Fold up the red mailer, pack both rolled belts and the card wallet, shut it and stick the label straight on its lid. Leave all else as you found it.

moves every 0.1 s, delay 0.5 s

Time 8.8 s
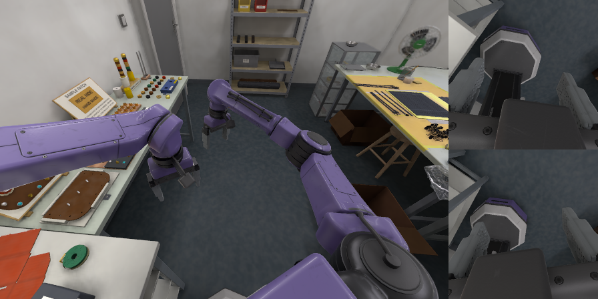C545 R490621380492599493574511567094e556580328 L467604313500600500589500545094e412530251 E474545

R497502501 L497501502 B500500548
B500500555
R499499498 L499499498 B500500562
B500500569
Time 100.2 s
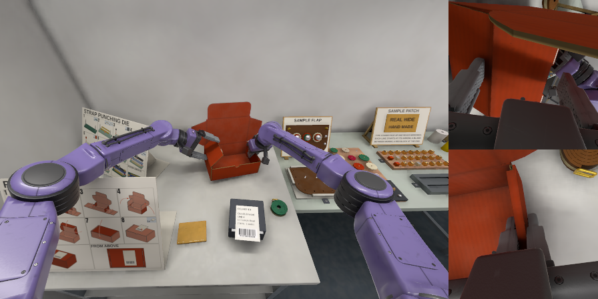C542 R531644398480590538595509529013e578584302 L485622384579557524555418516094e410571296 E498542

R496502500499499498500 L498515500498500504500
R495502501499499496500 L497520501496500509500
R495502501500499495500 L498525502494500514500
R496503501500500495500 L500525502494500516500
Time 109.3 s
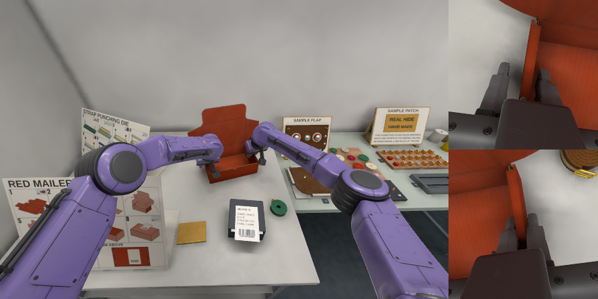C542 R530645397488591540596500529013e576583303 L476645383485590540596503528035e444557298 E498542

R493502498499498500500 L494466494499498500500e489477494
R487502496499497500500 L491454486497497499500e482466489
R481502494499496500500 L490458475494496498500e479466487
R477502492499496500500 L492466464490495497500e478468486
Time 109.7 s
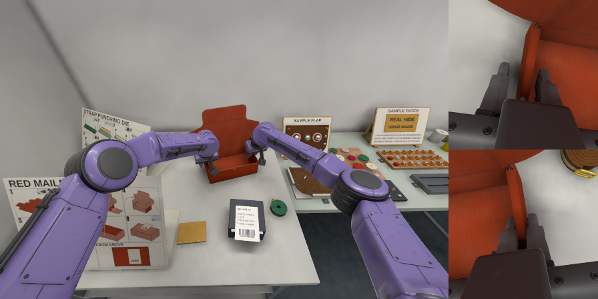C542 R530645397488591540596500529013e576583303 L476645383489591540596500527035e443556298 E498542

R476502492500495500500 L494475458487495496500
R477502492500495500500 L492486464489495497500
R478502493500496500500 L488494475494496498500
R480502495500496500500 L487500486497496499500
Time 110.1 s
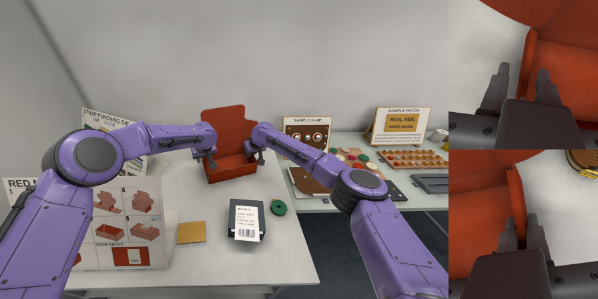C542 R526645396487591539595500531014e574583303 L473630377489593536595500531035e438546295 E498542

R485502496 L489501491499497500500
R490502498 L493501495
hold
hold
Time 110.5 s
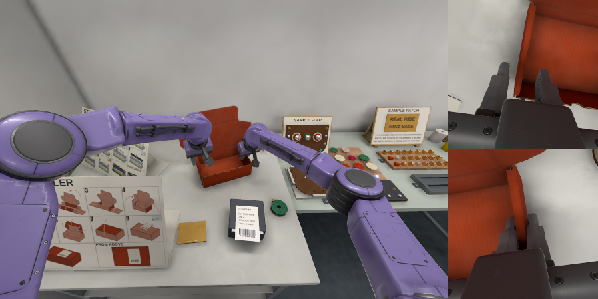C542 R518645394486591538593500536014e572583303 L470624365490596525593500536035e431537290 E498542

hold
R500502500
hold
hold
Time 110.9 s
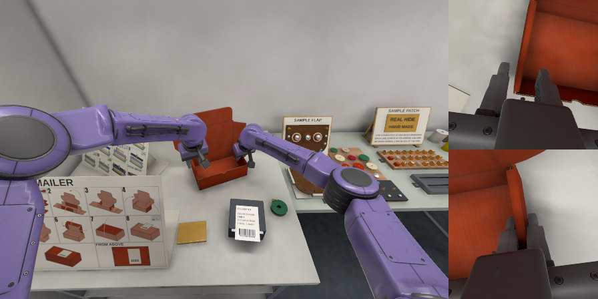C542 R515645393485591538593499538013e571582304 L468624364490596525593500538035e429535289 E498542

R500502500500499500540
R500502500500499500540
R500501501500500500534
hold
R500496500
R500484500
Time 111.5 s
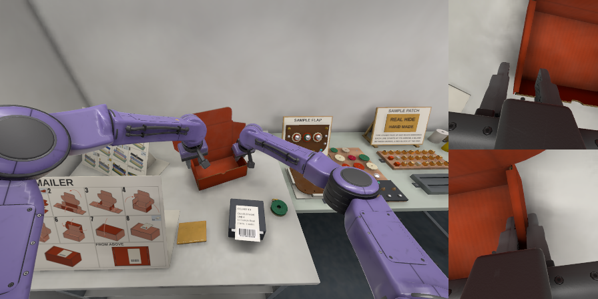C542 R515645393485591538593500538013e571582304 L468625364490596525593500538035e429535289 E498542

R501470499e505491501
R504460496499500500500
R508459489496500499500
R516464475492500497500
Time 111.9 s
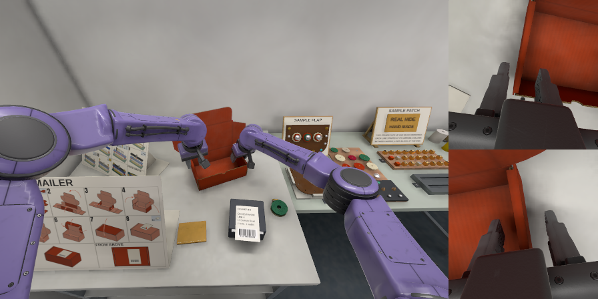C542 R515645392485591538593500538055e571582303 L468625364490596525593500538035e429535289 E498542

R524471462488500495500
R527478456486500494500e528482492
R525483461487500495500e524488492
R516490475491500497500
